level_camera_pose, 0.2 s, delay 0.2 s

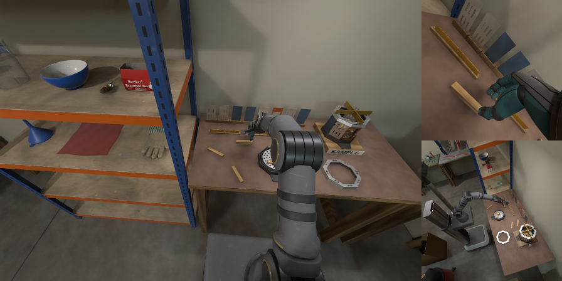R 203 621 605, 0 100 0, 2 0 100, 29, tips 13 19 105, 18 60 106, 4 61 106. Base. Camera 667, 0 73 68, 100 0 0
R551655401500600500502500600029t500500500i500500500m500500500 B500500500

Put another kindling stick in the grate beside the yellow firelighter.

R551663400500600499502501600012t500508499i500491499m500492499
